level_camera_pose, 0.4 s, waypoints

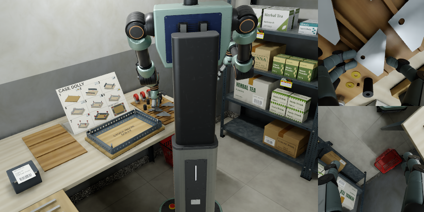R 427 674 1669, 0 100 0, -100 0 0, 126, tips 0 -75 146, 12 74 147, -12 74 147. L -74 874 1653, 0 100 -1, -21 -1 -98, 55, tips 0 38 134, 12 -35 134, -12 -35 135. Base. Camera 895, -3 46 89, 100 6 0
R607668667500600500400500500126t500500500i500500500m500500500 L481719663500600499479499402055t500500500i500500500m500500500 B500500500

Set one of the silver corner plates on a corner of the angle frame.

L482720663500600499479499402034t500496498i500505497m500505496
